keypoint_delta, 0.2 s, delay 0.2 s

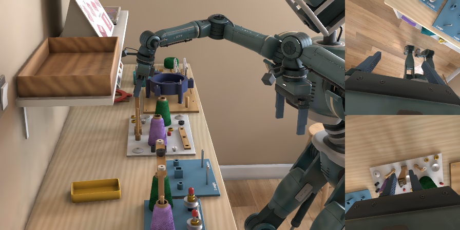R -140 648 1897, -26 96 -2, -7 0 100, 34. L 313 529 1299, 0 100 0, -27 0 96, 110. Base. Camera 830, 0 36 93, 100 0 0

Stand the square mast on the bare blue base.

R500500500498500525502500475 B500500500
